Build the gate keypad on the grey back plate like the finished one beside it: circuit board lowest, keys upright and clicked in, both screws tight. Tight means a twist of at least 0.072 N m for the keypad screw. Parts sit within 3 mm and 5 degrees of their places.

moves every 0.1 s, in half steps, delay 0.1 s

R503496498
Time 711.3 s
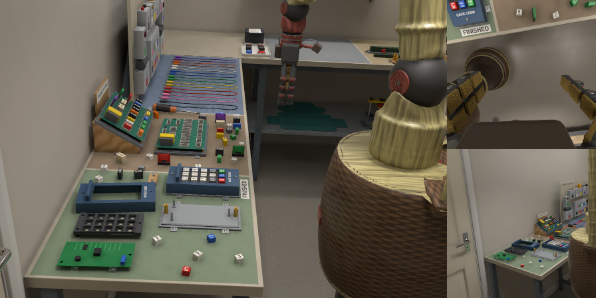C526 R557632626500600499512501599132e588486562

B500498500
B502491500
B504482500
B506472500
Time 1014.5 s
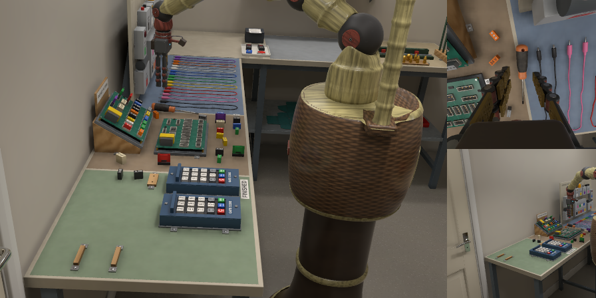C526 R447660738500600500514500599041e522551676

R503476498
hold
hold
hold
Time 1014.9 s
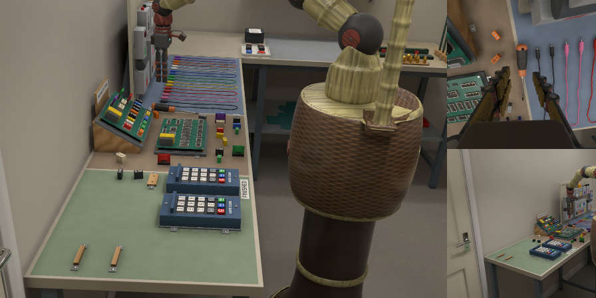C526 R447656738500600500514500599041e523548675

hold
hold
hold
hold
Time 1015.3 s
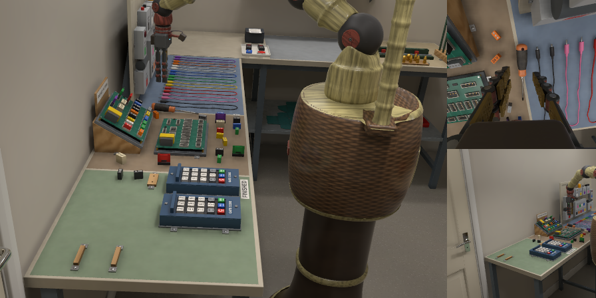C526 R447656738500600500514500599041e523548675

hold
hold
hold
hold
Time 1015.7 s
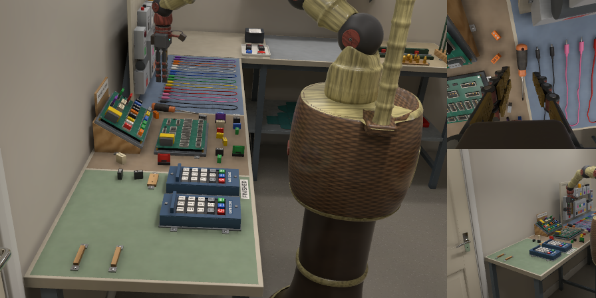C526 R447656738500600500514500599041e523548675

done
